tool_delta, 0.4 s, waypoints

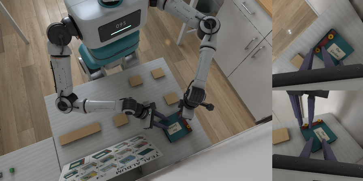R 186 987 275, 74 66 -11, -15 0 -99, 35. L 269 981 323, 0 100 1, -20 1 -98, 31. Base. Camera 1024, 3 90 43, 100 -3 0

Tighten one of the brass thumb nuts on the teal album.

R498500501500499500500 L501500500499500500469 B500500500
